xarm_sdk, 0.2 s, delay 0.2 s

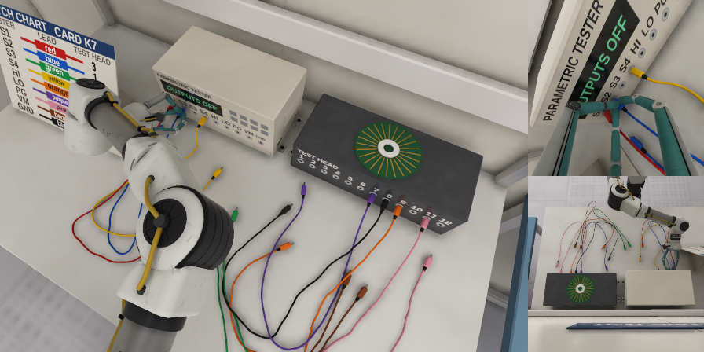R 751 180 60, 78 0 -62, -62 1 -78, 3, tips 0 1 195, 10 6 199, -10 5 200. Base. Camera 386 -288 724, 40 21 -89, 47 -88 0
arm.set_servo_cartesian([750.7, 179.9, 60.2, -128.3, 0.1, -90.4])
arm.set_gripper_position(13)
arm.move_thumb(0.0, 0.7, 195.0)
arm.move_index(10.4, 5.5, 199.1)
arm.move_middle(-9.5, 4.8, 199.6)
base.move(0.0, 0.0, 0.0)

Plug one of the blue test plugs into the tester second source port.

arm.set_servo_cartesian([752.7, 176.7, 57.1, -128.0, 0.0, -90.7])
arm.set_gripper_position(11)
arm.move_thumb(0.0, -0.5, 195.3)
arm.move_index(11.5, 5.8, 199.1)
arm.move_middle(-10.7, 5.2, 199.7)
base.move(0.1, 0.1, 0.0)
